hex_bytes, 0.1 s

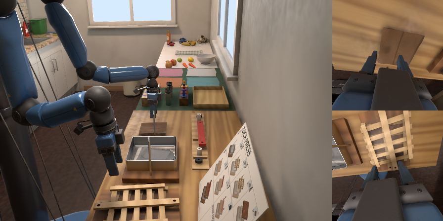R -169 516 777, 14 99 -1, -2 0 -100, 59. L -83 637 1440, 0 100 -6, -4 -6 -100, 58. Base. Camera 709, -1 40 92, 100 3 0

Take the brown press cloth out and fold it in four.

8008008008008008005FA8007FB8027F97FF801613800800800
